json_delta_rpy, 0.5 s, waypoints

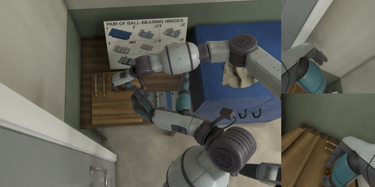R 830 -295 37, 0 12 -99, 96 27 3, 12, tips 21 36 153, 23 81 155, 9 54 93. L 616 -146 707, 43 -82 -37, -85 -51 14, 119, tips 21 14 152, 30 -130 154, 6 -130 154. Base. Camera 602 88 1385, 8 -27 -96, -96 -29 0

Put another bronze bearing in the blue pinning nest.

{"right": {"position": {"x": -0.5, "y": -0.3, "z": -1.3}, "grip": 0.03, "thumb": {"thumb_x": 0.1, "thumb_y": 4.7, "thumb_z": -0.3}, "index": {"index_x": 0.0, "index_y": -7.4, "index_z": -1.0}, "middle": {"middle_x": 0.0, "middle_y": 0.0, "middle_z": 0.1}}, "left": {"position": {"x": 0.0, "y": -0.1, "z": -0.2}, "rotation": {"roll": -0.1, "pitch": 0.0, "yaw": 0.1}, "thumb": {"thumb_x": -0.1, "thumb_y": 0.0, "thumb_z": 0.0}, "middle": {"middle_x": -0.1, "middle_y": 0.1, "middle_z": 0.0}}, "base": {"forward": 0.0, "left": -0.1, "turn_left": 0.0}}
